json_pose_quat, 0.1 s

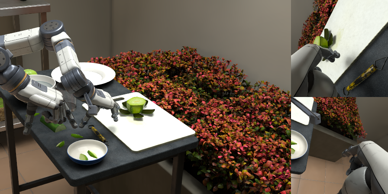R 458 -113 188, 7 3 -100, 91 41 8, 72, tips 15 -12 123, 15 105 124, 6 43 75, -10 41 66, -21 39 60. L 484 197 52, -25 29 -92, -73 -69 -1, 96, tips 15 12 123, 23 -106 124, 6 -106 125, -10 -41 66, -21 -39 60. Camera 863 -1000 722, -17 89 -42, 98 21 5
{"right": {"position": [0.458, -0.113, 0.188], "rotation": [0.022, 0.541, 0.840, 0.031], "gripper": 0.072, "thumb": [0.015, -0.012, 0.123], "index": [0.015, 0.105, 0.124], "middle": [0.006, 0.043, 0.075], "ring": [-0.010, 0.041, 0.066], "little": [-0.021, 0.039, 0.060]}, "left": {"position": [0.484, 0.197, 0.052], "rotation": [0.084, -0.901, 0.387, 0.177], "gripper": 0.096, "thumb": [0.015, 0.012, 0.123], "index": [0.023, -0.106, 0.124], "middle": [0.006, -0.106, 0.125], "ring": [-0.010, -0.041, 0.066], "little": [-0.021, -0.039, 0.060]}}

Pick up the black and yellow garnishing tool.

{"right": {"position": [0.458, -0.088, 0.180], "rotation": [0.018, 0.530, 0.848, 0.026], "gripper": 0.052, "thumb": [0.015, 0.000, 0.124], "index": [0.015, 0.088, 0.123], "ring": [-0.009, 0.041, 0.067]}, "left": {"position": [0.484, 0.198, 0.078], "gripper": 0.094, "thumb": [0.015, 0.008, 0.124], "index": [0.023, -0.102, 0.125], "middle": [0.006, -0.102, 0.125], "ring": [-0.010, -0.041, 0.065]}}
